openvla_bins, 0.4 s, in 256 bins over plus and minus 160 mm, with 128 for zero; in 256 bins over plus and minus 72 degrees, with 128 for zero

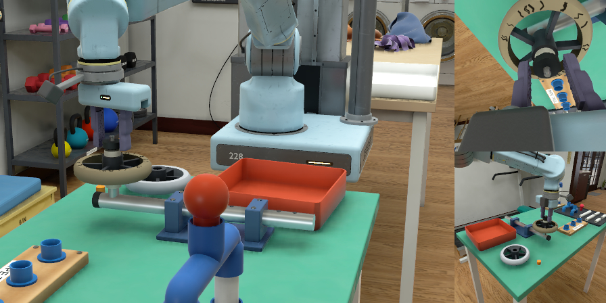R -189 -20 1146, -1 96 27, 89 13 -44, 36. Camera 1198, 1 -97 -26

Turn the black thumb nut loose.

129 130 122 128 86 116 0
